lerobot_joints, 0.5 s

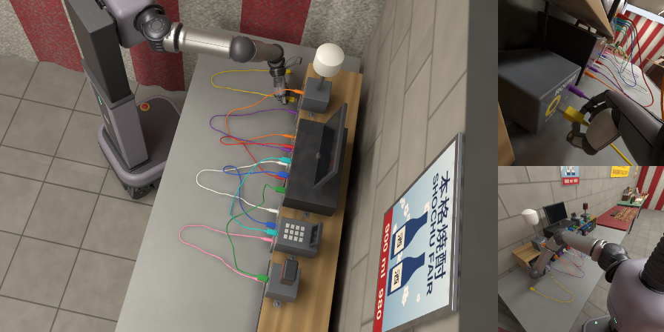R joints 101 49 32 82 73 77 5, 459 -449 32, 30 -34 -89, -71 -70 3, 6, tips 15 25 91, 15 50 92, 6 38 52, -8 36 47. Torso joints 786. Base. Camera -395 -1228 1816, 28 31 -91, 83 -55 7
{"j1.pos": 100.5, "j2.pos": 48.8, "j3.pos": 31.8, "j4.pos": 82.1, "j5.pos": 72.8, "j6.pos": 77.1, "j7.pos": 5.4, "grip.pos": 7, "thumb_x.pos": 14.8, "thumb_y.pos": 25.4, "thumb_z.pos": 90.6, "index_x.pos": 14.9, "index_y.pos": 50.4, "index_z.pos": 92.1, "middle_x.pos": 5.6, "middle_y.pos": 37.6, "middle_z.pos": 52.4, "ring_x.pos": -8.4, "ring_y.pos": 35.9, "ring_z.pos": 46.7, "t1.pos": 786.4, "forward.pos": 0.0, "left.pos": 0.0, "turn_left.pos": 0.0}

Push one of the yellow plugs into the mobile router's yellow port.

{"j1.pos": 98.4, "j2.pos": 46.3, "j3.pos": 32.6, "j4.pos": 76.3, "j5.pos": 75.0, "j6.pos": 77.2, "j7.pos": 0.5, "grip.pos": 0, "thumb_x.pos": 16.5, "thumb_y.pos": 40.3, "thumb_z.pos": 83.5, "index_x.pos": 18.1, "index_y.pos": 36.4, "index_z.pos": 83.3, "middle_x.pos": 5.6, "middle_y.pos": 37.9, "middle_z.pos": 53.0, "ring_x.pos": -8.4, "ring_y.pos": 35.2, "ring_z.pos": 47.3, "t1.pos": 786.4, "forward.pos": 0.0, "left.pos": 0.2, "turn_left.pos": 0.0}
